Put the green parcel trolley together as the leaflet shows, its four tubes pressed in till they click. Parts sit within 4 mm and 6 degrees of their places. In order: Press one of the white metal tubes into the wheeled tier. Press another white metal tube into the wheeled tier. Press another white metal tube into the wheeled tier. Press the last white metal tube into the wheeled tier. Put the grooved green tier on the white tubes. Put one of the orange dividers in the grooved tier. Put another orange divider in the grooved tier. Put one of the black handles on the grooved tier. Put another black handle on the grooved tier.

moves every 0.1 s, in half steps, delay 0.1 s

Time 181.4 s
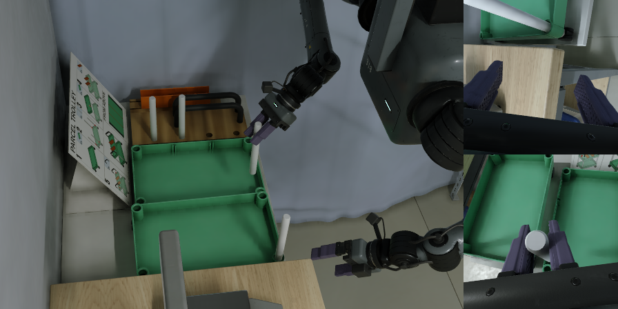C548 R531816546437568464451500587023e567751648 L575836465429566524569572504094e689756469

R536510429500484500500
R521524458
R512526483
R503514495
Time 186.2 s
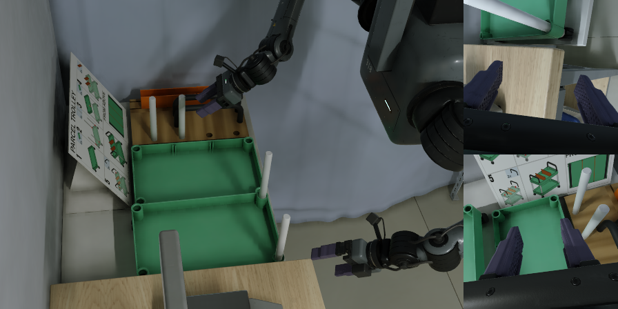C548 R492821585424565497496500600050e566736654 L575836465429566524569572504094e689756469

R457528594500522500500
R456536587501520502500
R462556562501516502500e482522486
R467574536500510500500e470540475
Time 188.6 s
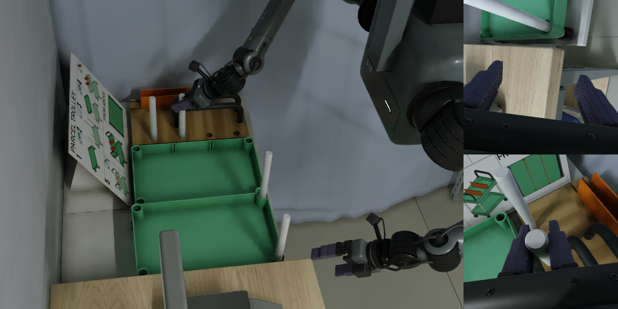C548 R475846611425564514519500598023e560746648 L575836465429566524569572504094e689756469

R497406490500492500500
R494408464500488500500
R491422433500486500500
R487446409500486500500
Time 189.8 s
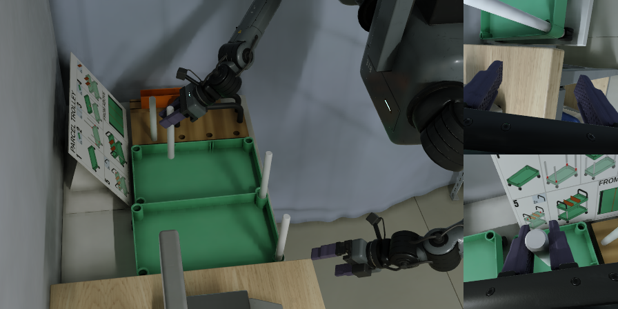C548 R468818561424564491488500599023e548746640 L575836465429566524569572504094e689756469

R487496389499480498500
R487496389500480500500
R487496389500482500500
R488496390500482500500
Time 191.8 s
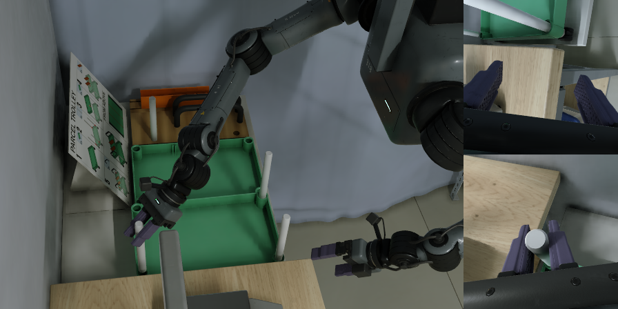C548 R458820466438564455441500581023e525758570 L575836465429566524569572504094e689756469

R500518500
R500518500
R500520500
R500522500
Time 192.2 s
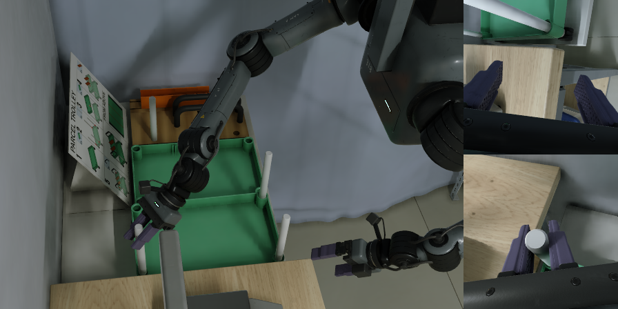C548 R457824466438564455441501581023e525759569 L575836465429566524569572504094e689756469

R501522502
R503520500
R501518502
R504522505
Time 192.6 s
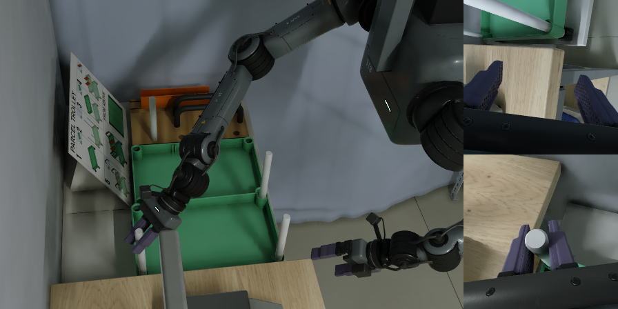C548 R457828465438564454441501581023e526760567 L575836465429566524569572504094e689756469

R508526507
R506526508
R503524508
hold
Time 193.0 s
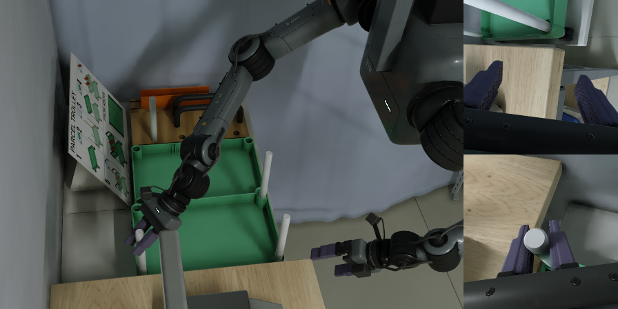C548 R458829465438563454441501581024e527761567 L575836465429566524569572504094e689756469

hold
hold
R502510503502500499527
R500502500500500500500
R500500500
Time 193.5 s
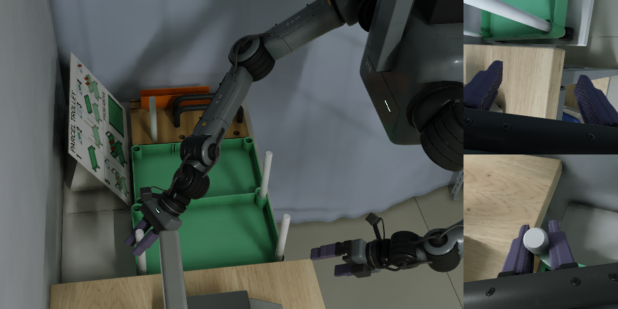C548 R458829465438564454441501581023e527761567 L575836465429566524569572504094e689756469

hold
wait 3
L500500500
hold
hold
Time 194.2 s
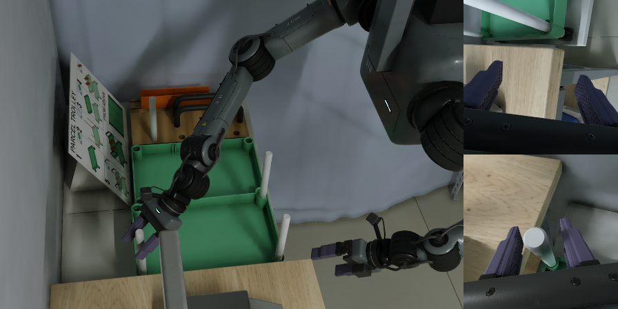C548 R458829465438563454441501581050e527761567 L575836465429566524569572504094e689756469

R504474505
R509446508
R512424519500502500500
R516418530500506500500
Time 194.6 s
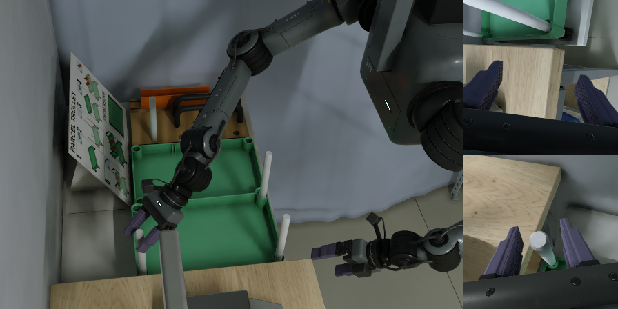C548 R459821466438563454441501581050e525759570 L575836465429566524569572504094e689756469

R512438561500510500500
R506472592502512499500
R499500610502514499500
R497512609500516500500
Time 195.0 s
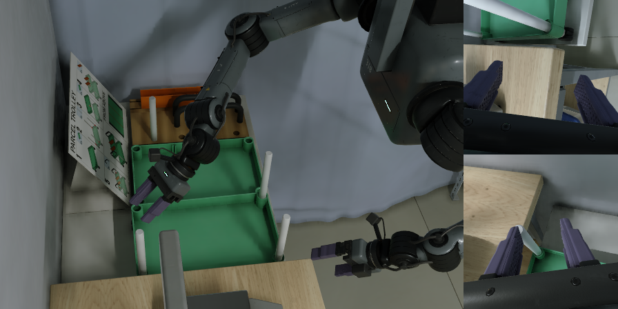C548 R461810482435564459447501585050e524757586 L575836465429566524569572504094e689756469

R498516611500516500500
R498518611500516500500
R496516612500518500500
R497516609500518500500
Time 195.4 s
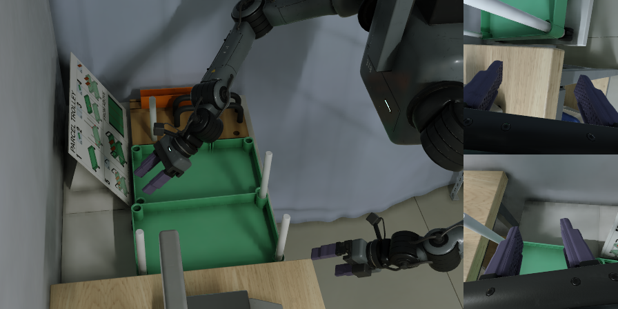C548 R461813503431563466457501590050e528756604 L575836465429566524569572504094e689756469

R497516609500518500500
R496514612500518500500
R496514612502518499500
R498516611502520499500
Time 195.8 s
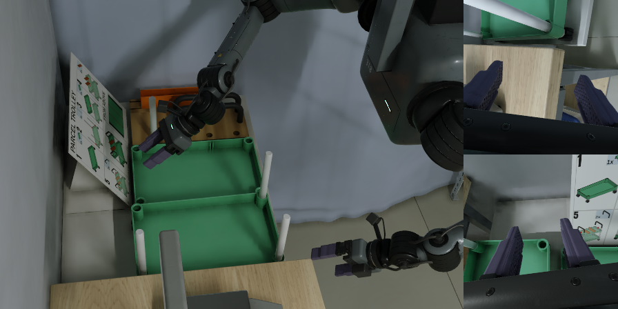C548 R460817531426564477471501596050e534754620 L575836465429566524569572504094e689756469

R497514609500520500500
R499516612500518500500
R498514611501518502500
R498516611500518500500
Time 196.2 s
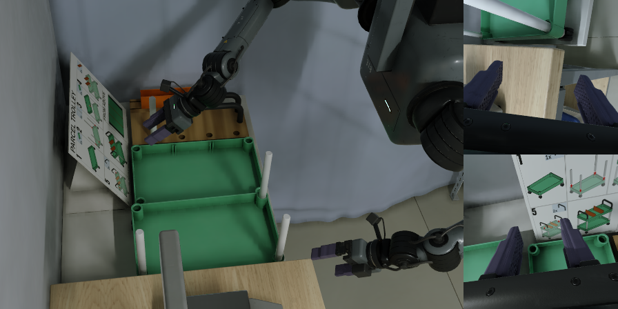C548 R459820555424564488485501599050e542750632 L575836465429566524569572504094e689756469

R499516610500518500500
R499514612502518499500
R498514611502516499500
R495514611500516500500
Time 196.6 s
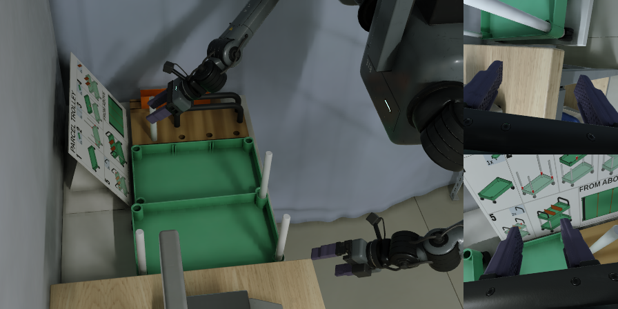C548 R459823580423564499499500600050e550745641 L575836465429566524569572504094e689756469

R497518609500516500500
R496526602500514500500
R488550575500512500500
R481576548500508500500
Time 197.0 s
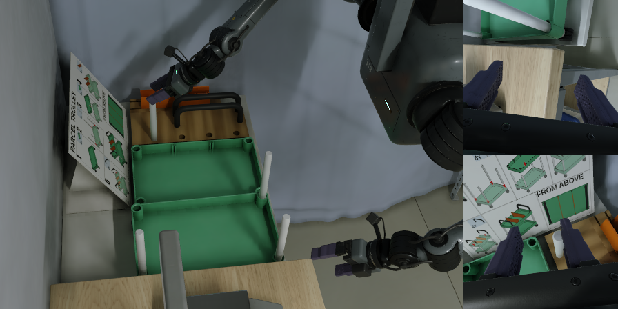C548 R457828603424564507510500599050e556741647 L575836465429566524569572504094e689756469

R479578522501504502500
R481568508
R486552501e478528469
R490538500
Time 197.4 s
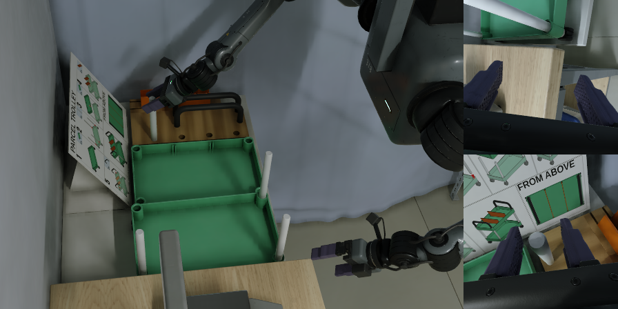C548 R453843607424564510513500599050e553750641 L575836465429566524569572504094e689756469

R493518501
R499506498
hold
hold
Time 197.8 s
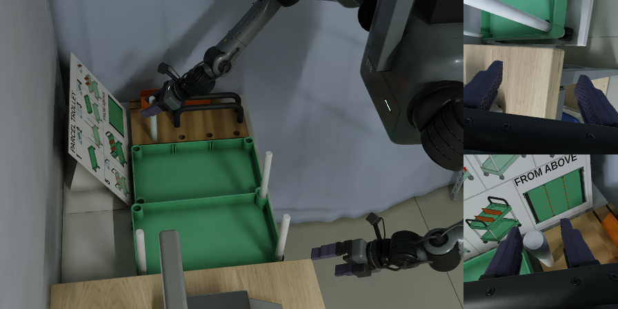C548 R452848607424564510513500599050e551752638 L575836465429566524569572504094e689756469

R500500500
hold
R500500500500500500460
R500500500500500500460
R500500500500500500460
hold
R500500500500500500460
R500500500500500500470
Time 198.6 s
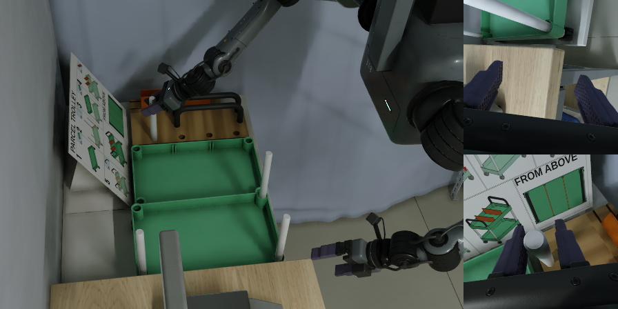C548 R452848607424564510513500599038e551752638 L575836465429566524569572504094e689756469

hold
hold
R500488500
R500464500
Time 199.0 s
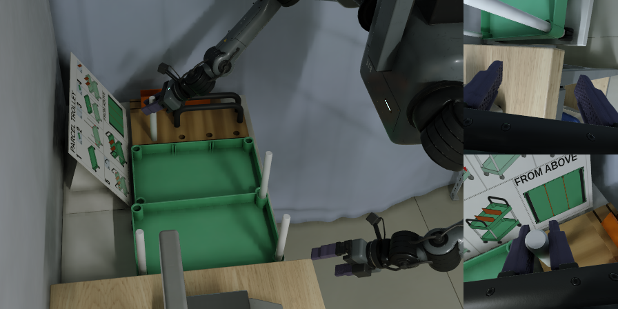C548 R452848607424564510513500599023e551752638 L575836465429566524569572504094e689756469

R499436498
R499416498500496500500
R499410486499492498500
R496414462499488498500
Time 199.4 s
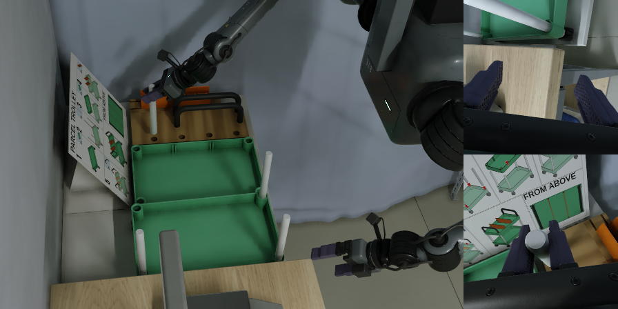C548 R452835607423564509511500599023e553745643 L575836465429566524569572504094e689756469

R495430432500486500500
R494450411500486500500
R494472401500484500500
R493484397500484500500
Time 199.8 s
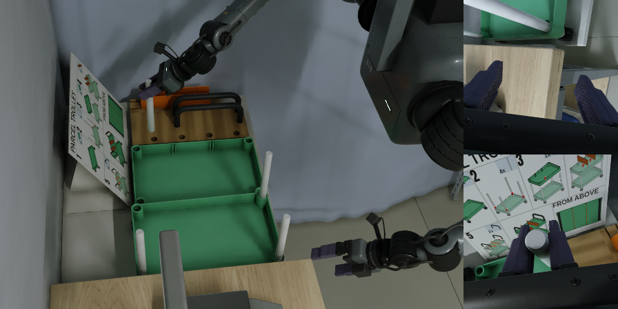C548 R451819591423564500500500600023e552740645 L575836465429566524569572504094e689756469

R494492395500484500500
R495494392500482500500
R496496394498482501500e462518458
R494496395498482501500
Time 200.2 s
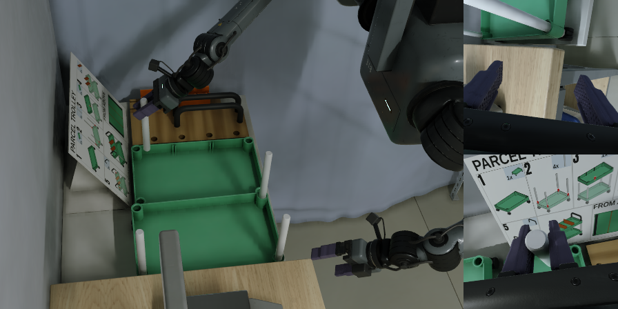C548 R450817568424564490487500599023e545745638 L575836465429566524569572504094e689756469

R494494395500482500500
R494494395500484500500
R494494395500486500500
R497496396500486500500
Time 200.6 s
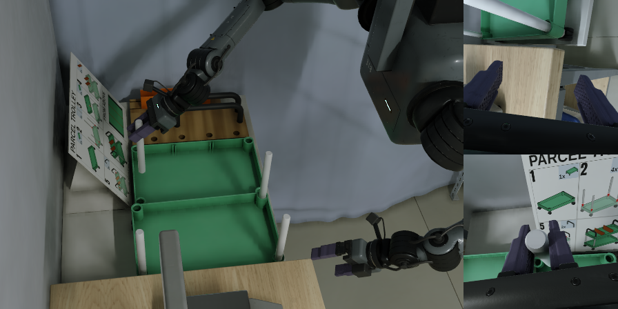C548 R449816545425564481475500597023e537749628 L575836465429566524569572504094e689756469

R497498398500486500500
R495500402500488500500
R497510424500492500500
R498524456500496500500
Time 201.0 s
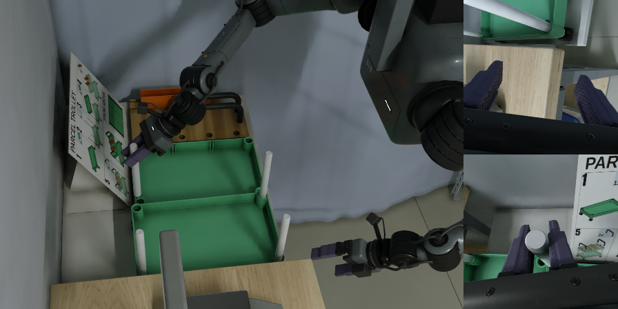C548 R448816523428564474466500594023e530753614 L575836465429566524569572504094e689756469

R501526482
R501514494
hold
hold
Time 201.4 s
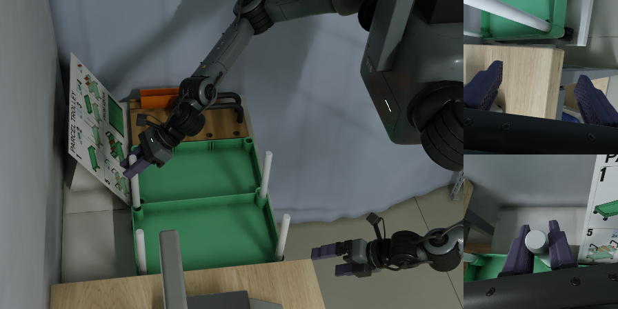C548 R448820519428564473465500594023e529755608 L575836465429566524569572504094e689756469

hold
R502506499
R502512499
R502518499
R500520500
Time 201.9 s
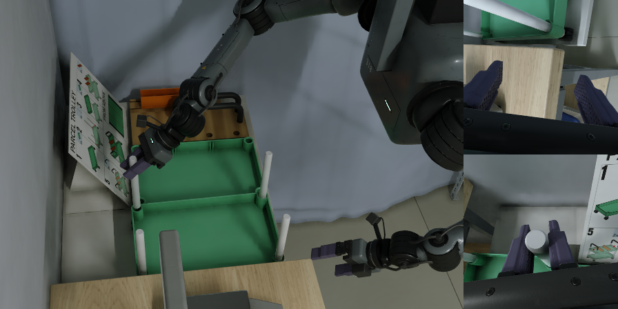C548 R448821519428564473465500594023e529756608 L575836465429566524569572504094e689756469

R500522500
R500520500
R500520500
R501520502
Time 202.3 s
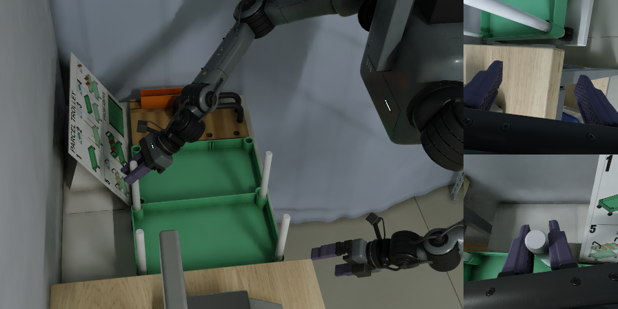C548 R448826519428564473465500594023e529757606 L575836465429566524569572504094e689756469

R503518500
R507522502
R510526503
R508526504
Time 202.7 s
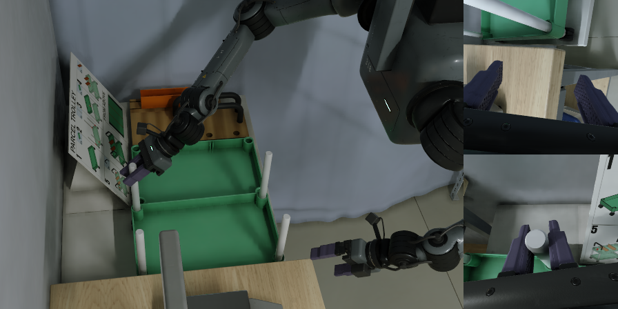C548 R448828518427563473465500594023e530758606 L575836465429566524569572504094e689756469

hold
R508522504
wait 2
R504512502502500499527
R500502500500500500500
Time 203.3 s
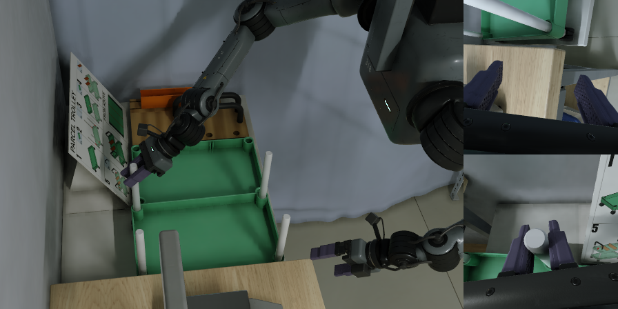C548 R448829518427563473465501594023e530758606 L575836465429566524569572504094e689756469

R500500500
hold
hold
hold
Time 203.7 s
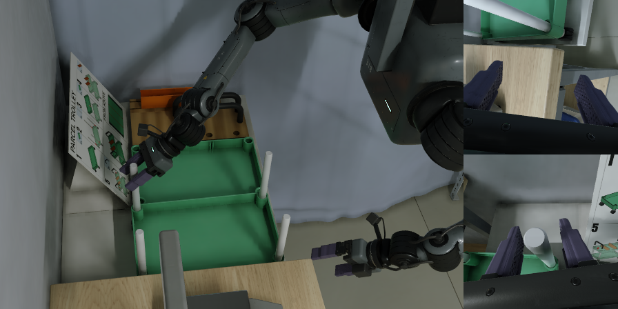C548 R448829518427563473465501594050e530758605 L575836465429566524569572504094e689756469

hold
hold
R504476502500500500494
R511450504
R516428510
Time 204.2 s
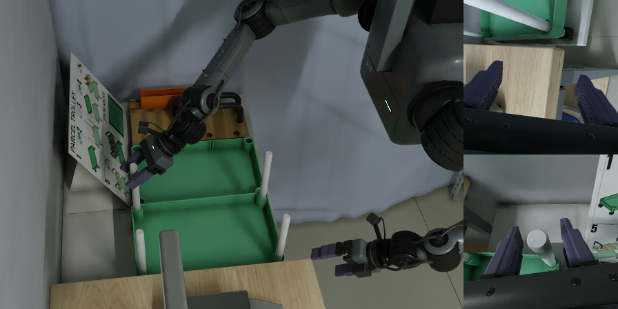C548 R448827518427563472465501594050e530758606 L575836465429566524569572504094e689756469

R523424520
R531450547502502493500
R539490573505502486500
R543522588506504482500
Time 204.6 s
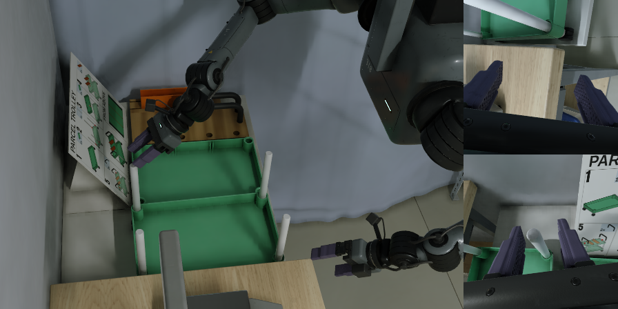C548 R454812526429565474466501594044e531752616 L575836465429566524569572504094e689756469

R541540592507506479500
R540548590507506477500
R540546590509506475500
R540546590509506473500e517480532
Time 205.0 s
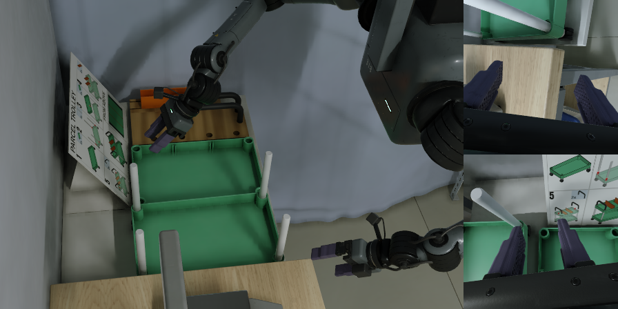C548 R462819543437575479469501595044e538750628 L575836465429566524569572504094e689756469

R540546590508506471500
R540544590508506471500
R543546591508506471500
R542544589508506471500
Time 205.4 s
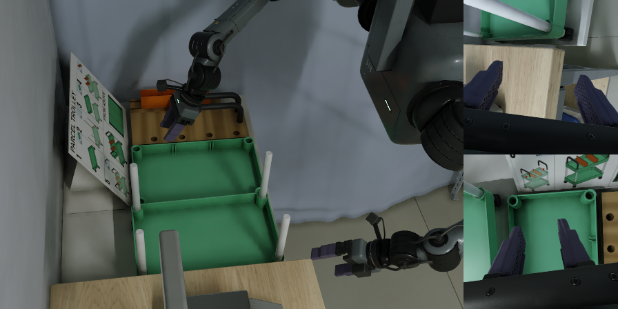C548 R473830566456589488474501597044e543746635 L575836465429566524569572504094e689756469

R542544589508506471500
R541544588508508471500
R541548585506508472500
R538560577506506472500
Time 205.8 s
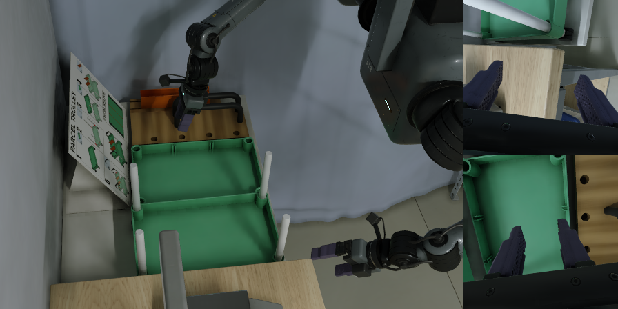C548 R482840585476597495480500598044e546744639 L575836465429566524569572504094e689756469

R533570568506504475500
R525578549504504476500
R519580531504504479500
R510570513502504486500
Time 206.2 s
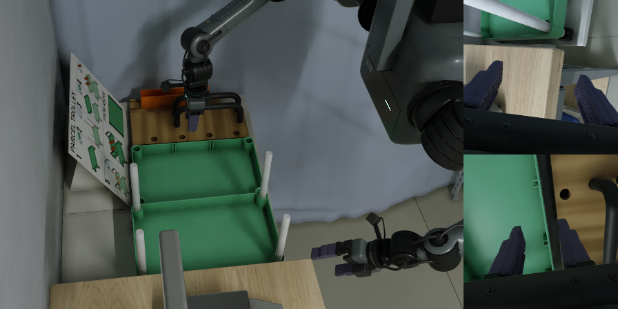C548 R488856599494600499483500599044e545747636 L575836465429566524569572504094e689756469

R504550505501502492500
R501526502502502496500
hold
R500500500
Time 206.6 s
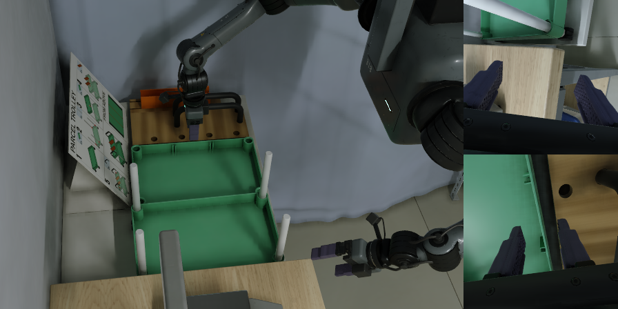C548 R489865600500600500485500599044e542753629 L575836465429566524569572504094e689756469

hold
R500502500500500500480
R500520500
R499540498
R502552499
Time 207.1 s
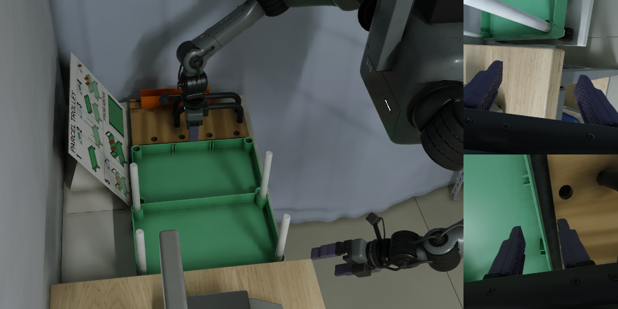C548 R489868600500600500485500599044e542754628 L575836465429566524569572504094e689756469

R502556499
R500546500501498502500
R498532501
R498516501
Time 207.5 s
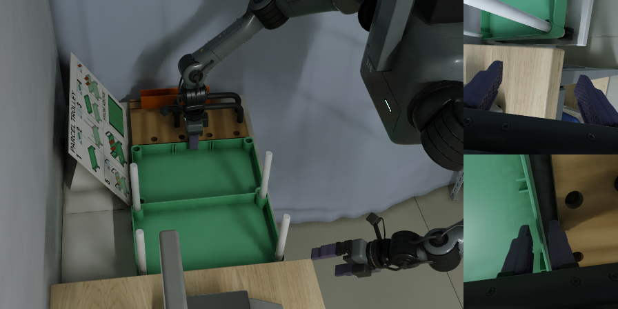C548 R489879600500600500484500599024e541760622 L575836465429566524569572504094e689756469

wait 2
R500498500500500500476
R500500500
hold
R500500500
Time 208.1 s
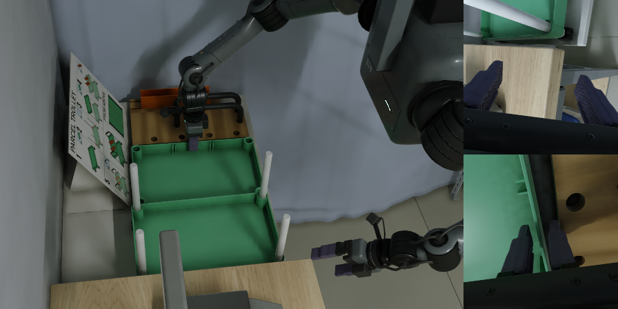C548 R489880600500600500484500599024e541761620 L575836465429566524569572504094e689756469

hold
hold
R500498500
R500490500499500498500
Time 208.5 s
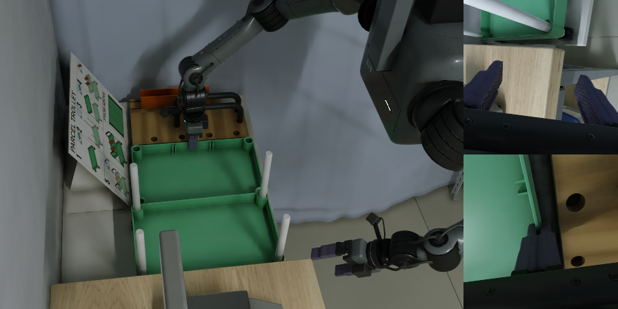C548 R489880600500600500484500599004e541761620 L575836465429566524569572504094e689756469

R500476500497500500500
R497454500
R498432501
R498412501496500498500
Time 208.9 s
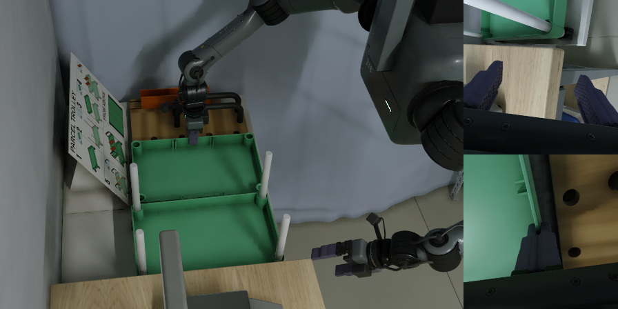C548 R489873600500600500484500599004e541758624 L575836465429566524569572504094e689756469

R498400501
R498394501
R498394501
R500392503
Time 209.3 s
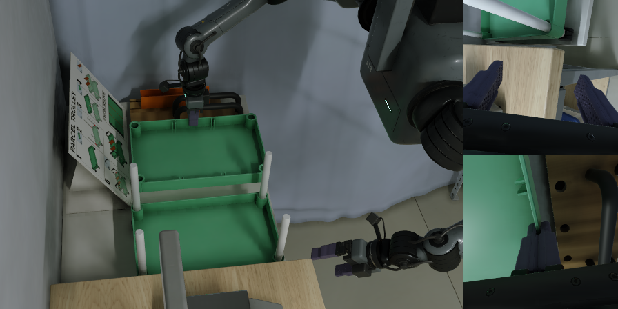C548 R489852600500600500484500599004e543748634 L575836465429566524569572504094e689756469

R498392501
R497392502e501450524
R498392501e497438522
R498392501e499432521
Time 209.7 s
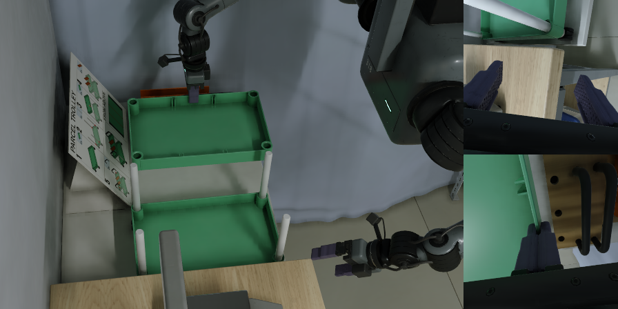C548 R489831601500600500484500599004e545738641 L575836465429566524569572504094e689756469

R499394498e497430515
R502400483e493436508
R503412462e485444497
R506446429e470452481
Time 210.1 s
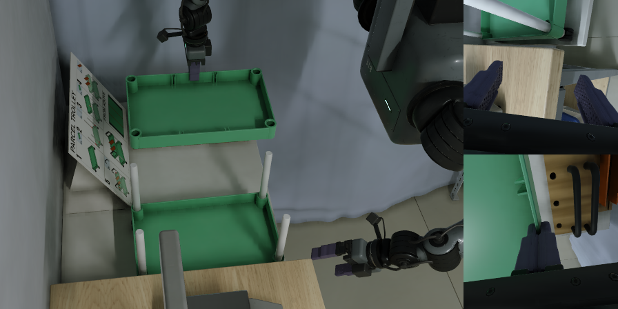C548 R489806599500600500485500599004e544723644 L575836465429566524569572504094e689756469

R509476404497498500500e455460464
R512494392e447464452
R512500392e446466443 Le497498500
R510502393e445462436 Le502500499
